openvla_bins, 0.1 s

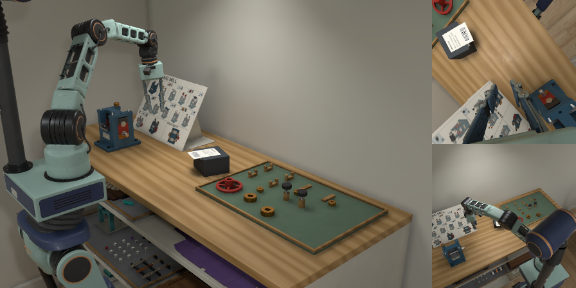R -249 -154 2099, 10 94 33, -97 17 -19, 36. Base. Camera 830, -1 -93 -36

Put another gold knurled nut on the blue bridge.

145 135 117 125 123 121 66 128 128 128
